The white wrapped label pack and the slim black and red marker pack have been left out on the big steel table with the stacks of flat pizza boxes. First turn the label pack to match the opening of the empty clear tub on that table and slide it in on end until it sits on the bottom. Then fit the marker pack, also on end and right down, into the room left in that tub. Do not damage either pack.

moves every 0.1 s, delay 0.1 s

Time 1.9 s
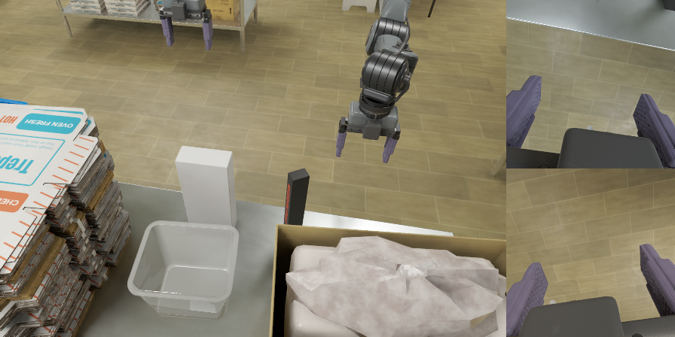C546 R458619482500600500402500520094e429522546 L561648407500600500402500520094e589619488

hold
B500499503
B501497511
B502494522
B502491532
B503488542
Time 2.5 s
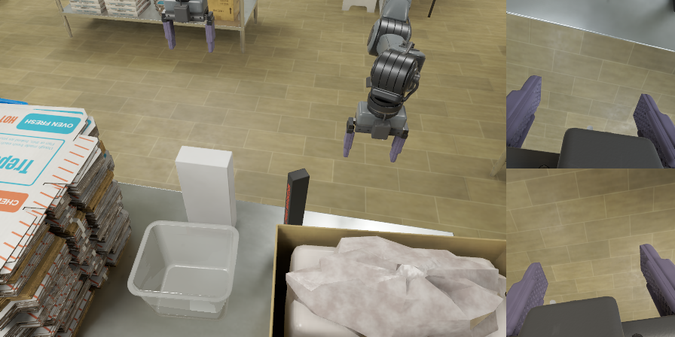C546 R461619476500600500401500514094e429522538 L569648407500600500401500514094e592619490

B504486551
B505484559
B505482565
B506480571
B506480574
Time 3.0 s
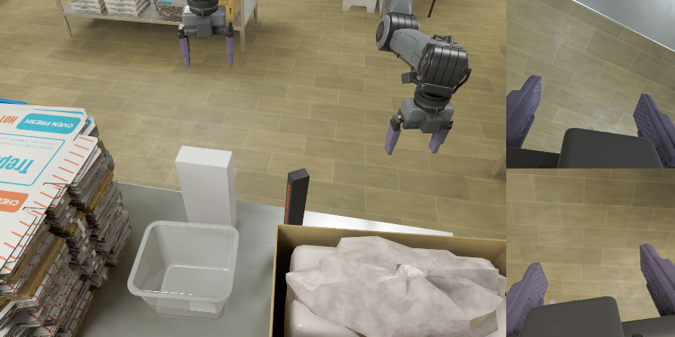C546 R477619456500600500400500491094e431522508 L597648413500600500400500491094e600619499

B507479577
B507479578
B507479577
B506480575
B506480571
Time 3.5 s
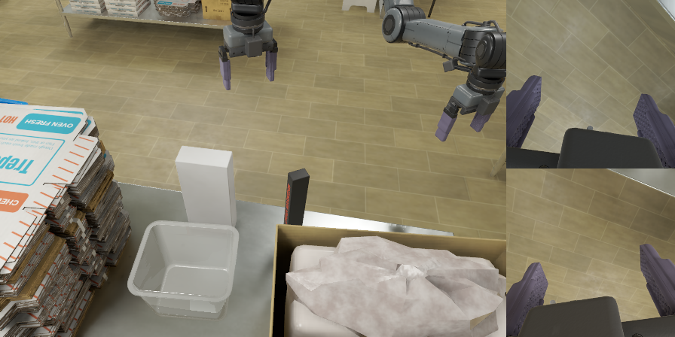C546 R502619435500600500407500462094e443522471 L630648430500600500407500462094e608619513

B505482565
B505484559
B504486551
B503488542
B502491533
